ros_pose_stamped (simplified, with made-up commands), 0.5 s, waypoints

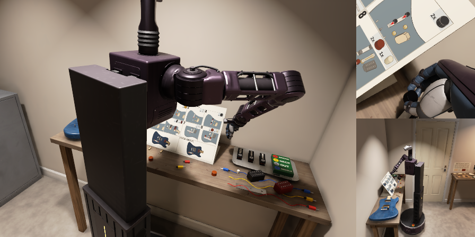R 492 -151 136, 1 0 -100, 77 63 1, 14, tips 13 26 104, 20 53 105, 5 52 105, -9 35 47, -18 35 43. Base. Camera -400 -476 657, 72 54 -44, 63 -78 7
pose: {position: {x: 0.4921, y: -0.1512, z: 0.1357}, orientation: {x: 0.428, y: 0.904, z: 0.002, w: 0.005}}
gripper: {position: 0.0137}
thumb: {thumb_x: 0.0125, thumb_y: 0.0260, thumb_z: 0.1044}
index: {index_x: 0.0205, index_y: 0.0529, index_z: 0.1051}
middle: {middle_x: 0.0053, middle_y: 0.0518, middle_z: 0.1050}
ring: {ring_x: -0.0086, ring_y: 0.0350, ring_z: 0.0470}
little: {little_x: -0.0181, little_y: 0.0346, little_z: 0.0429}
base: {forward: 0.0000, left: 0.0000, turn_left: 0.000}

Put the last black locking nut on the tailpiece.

pose: {position: {x: 0.4360, y: -0.1511, z: 0.1693}, orientation: {x: 0.283, y: 0.959, z: -0.001, w: 0.002}}
gripper: {position: 0.0005}
thumb: {thumb_x: 0.0136, thumb_y: 0.0354, thumb_z: 0.1016}
index: {index_x: 0.0188, index_y: 0.0485, index_z: 0.1034}
middle: {middle_x: 0.0052, middle_y: 0.0472, middle_z: 0.1033}
ring: {ring_x: -0.0089, ring_y: 0.0352, ring_z: 0.0467}
little: {little_x: -0.0178, little_y: 0.0346, little_z: 0.0429}
base: {forward: -0.0001, left: 0.0000, turn_left: 0.000}
